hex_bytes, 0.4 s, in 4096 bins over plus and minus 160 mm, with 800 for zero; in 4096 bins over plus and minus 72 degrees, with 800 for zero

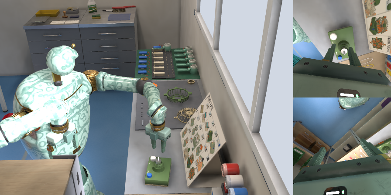R -354 836 1007, 0 100 0, 52 0 86, 110. L 24 978 1201, 3 100 1, 82 -1 -58, 40. Base. Camera 1113, -2 50 86, 100 3 0

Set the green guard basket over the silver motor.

800800800800800800000C445B97EB80F7FC763A24800800800
